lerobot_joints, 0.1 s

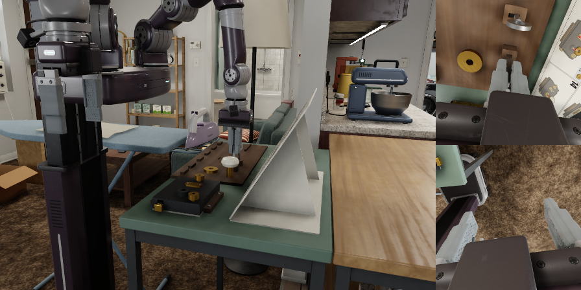R joints 66 12 21 117 1 31 -67, 190 -478 248, 1 1 -100, 0 -100 -1, 94. L joints -27 56 2 114 2 8 109, 379 27 79, 0 0 -100, 100 -10 0, 7. Torso joints 872. Base. Camera 532 -983 352, -19 95 -25, 98 20 1
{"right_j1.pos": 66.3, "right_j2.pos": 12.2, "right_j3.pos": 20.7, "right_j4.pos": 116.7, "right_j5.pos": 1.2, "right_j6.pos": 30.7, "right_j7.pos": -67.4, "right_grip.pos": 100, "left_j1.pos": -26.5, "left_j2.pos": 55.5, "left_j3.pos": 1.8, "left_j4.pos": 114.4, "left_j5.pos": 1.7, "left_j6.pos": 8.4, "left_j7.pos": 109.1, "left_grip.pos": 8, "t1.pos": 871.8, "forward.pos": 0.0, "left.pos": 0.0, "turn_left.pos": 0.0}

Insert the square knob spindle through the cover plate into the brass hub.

{"right_j1.pos": 66.3, "right_j2.pos": 12.2, "right_j3.pos": 20.7, "right_j4.pos": 116.7, "right_j5.pos": 1.2, "right_j6.pos": 30.7, "right_j7.pos": -67.4, "right_grip.pos": 100, "left_j1.pos": -26.5, "left_j2.pos": 55.5, "left_j3.pos": 1.7, "left_j4.pos": 114.4, "left_j5.pos": 1.6, "left_j6.pos": 8.5, "left_j7.pos": 109.2, "left_grip.pos": 0, "t1.pos": 871.8, "forward.pos": 0.1, "left.pos": 0.0, "turn_left.pos": 0.0}
